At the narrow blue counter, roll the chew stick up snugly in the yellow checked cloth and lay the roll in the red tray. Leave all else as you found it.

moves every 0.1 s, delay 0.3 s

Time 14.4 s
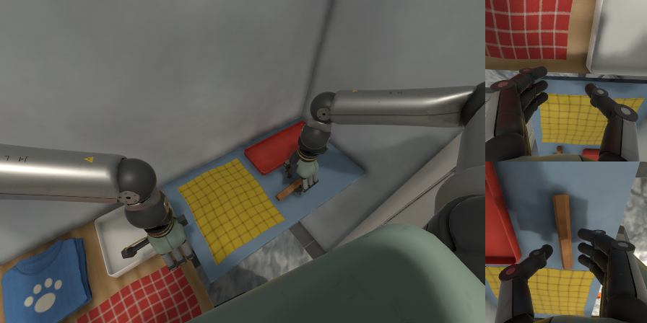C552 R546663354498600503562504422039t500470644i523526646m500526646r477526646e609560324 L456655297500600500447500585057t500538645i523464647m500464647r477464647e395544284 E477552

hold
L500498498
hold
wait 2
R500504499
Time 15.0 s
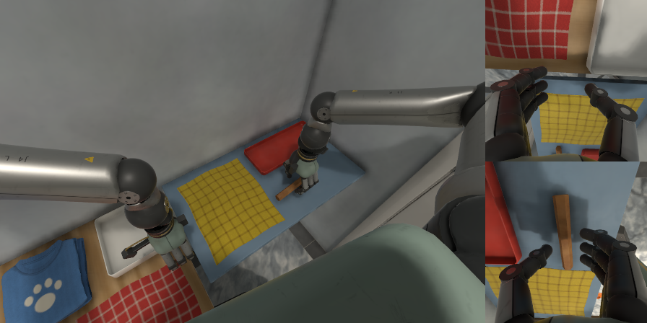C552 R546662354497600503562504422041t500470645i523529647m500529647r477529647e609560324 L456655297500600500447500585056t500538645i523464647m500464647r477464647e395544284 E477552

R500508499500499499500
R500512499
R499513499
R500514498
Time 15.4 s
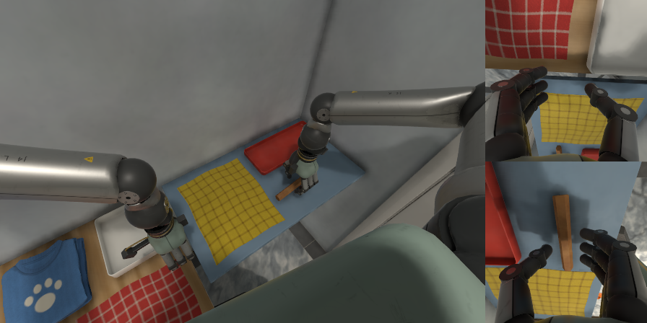C552 R546664354498600503562504422041t500470645i523529647m500529647r477529647e609560324 L456654297500600500447500585056t500538645i523464647m500464647r477464647e395544284 E477552

R500513499
R500511499
R499507499
hold
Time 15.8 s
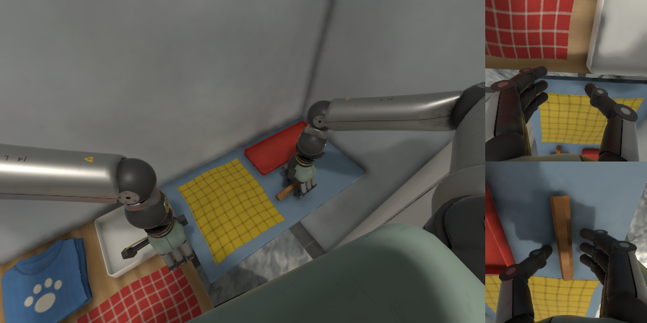C552 R546670354498600502563503422041t500470645i523529647m500529647r477529647e607563325 L456655297500600500447500585056t500538645i523464647m500464647r477464647e395544284 E477552

Rt500501500i500498500m500498500r500499500
Rt500504500i500495500m500495500r500495500
hold
R499501499t500504500i500495500m500495500
Rt500504500i500495500m500496500r500496500
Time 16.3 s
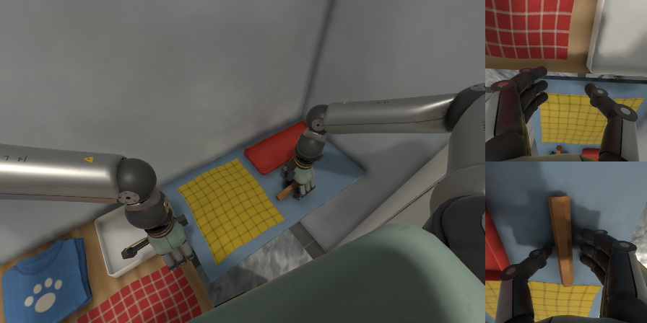C552 R546672355498600503563503422041t500470645i523529646m500529646r477529646e606564326 L456655297500600500447500585056t500538645i523464647m500464647r477464647e395544284 E477552

Rt500504500m500496500r500496500
Rt500504500i500496500m500496500r500496500
Rt500504500i500496500m500496500r500496500
Rt500504500i500496500m500496500r500496500
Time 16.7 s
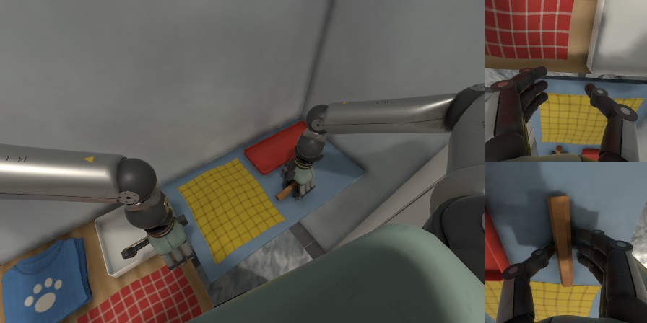C552 R546672355499600502563503422032t500474645i523524646m500524646r477524646e606564326 L456655297500600500447500585056t500538645i523464647m500464647r477464647e395544284 E477552

Rt500504500i500496500m500496500r500496500
Rt500499500i500499500m500496500r500496500
Ri500501500m500501500r500499500
Rt500505499i500498500m500499500
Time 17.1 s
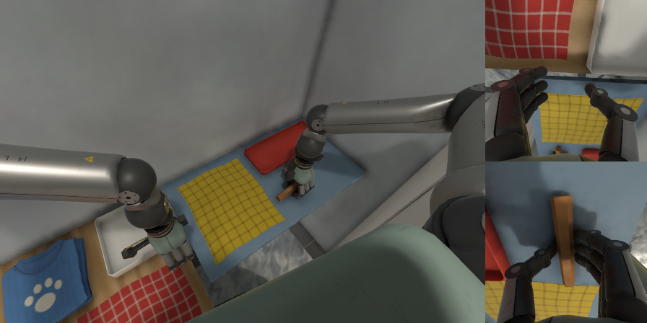C552 R546672355498600502563503422024t500478645i523520646m500520646r477520646e606564326 L456655297500600500447500585056t500538645i523464647m500464647r477464647e395544284 E477552

Rt500511497i500496499m500497499r500498499
Rt500515495i500494498m500495498r500495498
Rt500512495i500493498m500494498
Rt500512496m500493498r500494498
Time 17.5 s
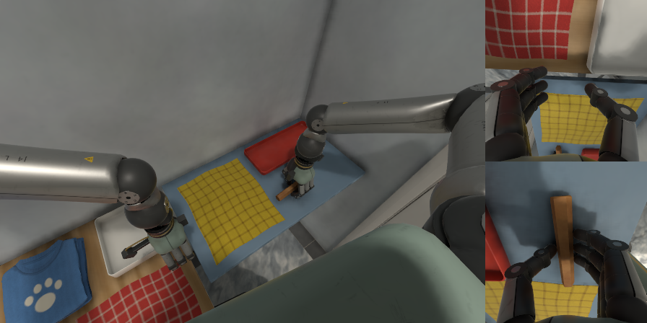C552 R546672355498600502563503422024t500477645i523519646m500519646r477519646e606564326 L456655297500600500447500585056t500538645i523464647m500464647r477464647e395544284 E477552

Rr500494499
hold
R499499499t500511496
R498493499
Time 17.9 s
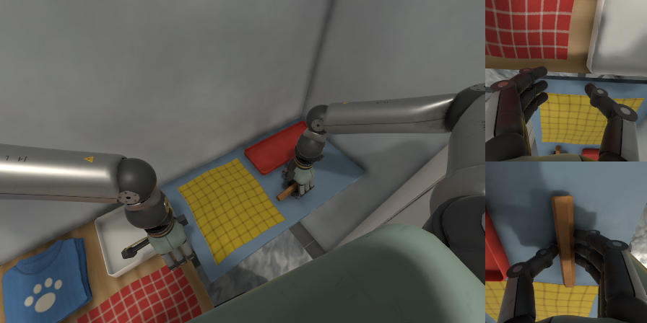C552 R546673354498600502563503422020t500480644i523519646m500519646r477519646e606564326 L456654297500600500447500585056t500538645i523464647m500464647r477464647e395544284 E477552

R495485499
R490477500
R484473502e492489508
R472480503500501500500
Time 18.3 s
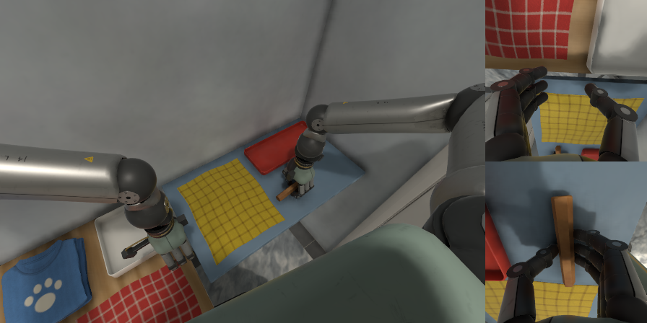C552 R546672354498600502563503422020t500480644i523518646m500518646r477518646e606564326 L456655297500600500447500585056t500538645i523464647m500464647r477464647e395544284 E477552

R462489505500502500500
R455496507500503500500
R451498508500503500500
R450499507500503500500
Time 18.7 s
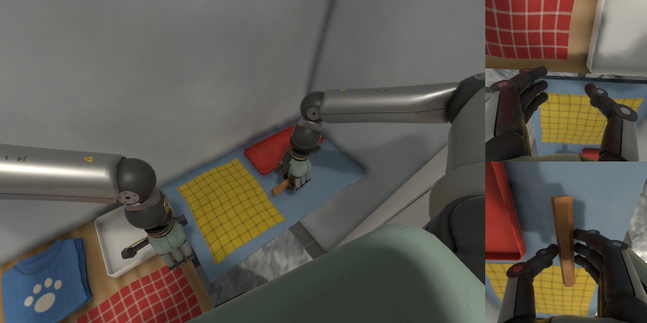C552 R539662356498600503562504422020t500480644i523518646m500518646r477518646e603560329 L456654297500600500447500585056t500538645i523464647m500464647r477464647e394544284 E477552

R450499506500503500500
R451499507500503500500
R451499507501502500500
R451499507501502500500
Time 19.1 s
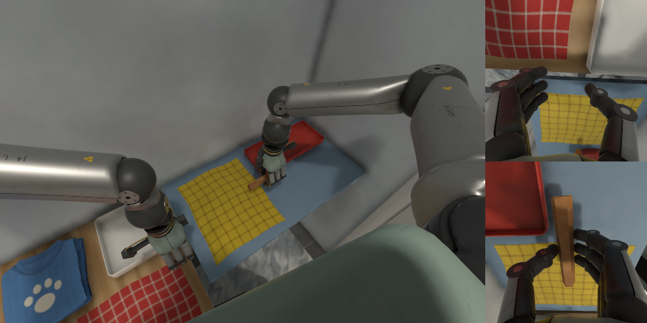C552 R519662359498600503559503419020t500480644i523518646m500518646r477518646e586563338 L456654297500600500447500585056t500538645i523464647m500464647r477464647e395544284 E477552

R451500507500503500500e448500507
R452501507500503500500e450501503
R456502506501502500500e452504500
R462508505
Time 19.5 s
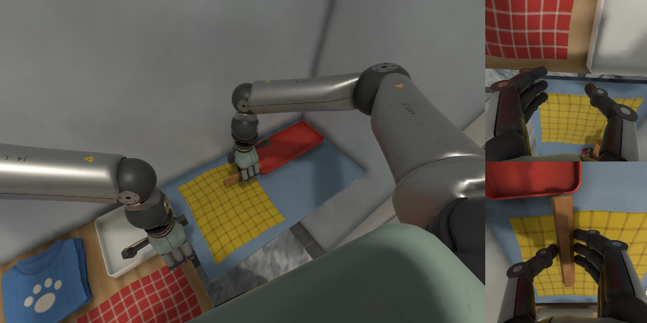C552 R498662363499600503556503417020t500480644i523518646m500518646r477518646e566565343 L456654297500600500447500585056t500538645i523464647m500464647r477464647e395544284 E477552

R470513504
R480516502
R486516502
R493513501
